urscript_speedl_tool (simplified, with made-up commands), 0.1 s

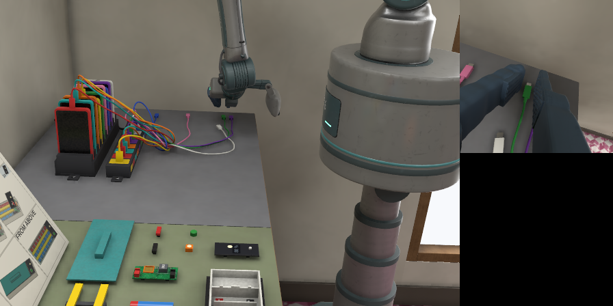R 12 484 1471, -10 57 81, 100 4 9, 17. Base. Camera 539, 2 40 91, 100 -4 0

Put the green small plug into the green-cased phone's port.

speedl(in_tool([-0.005, 0.000, 0.005, -0.01, 0.04, -0.02]), a=5)
rq_move(206)
set_base([0.000, 0.000, 0.00])
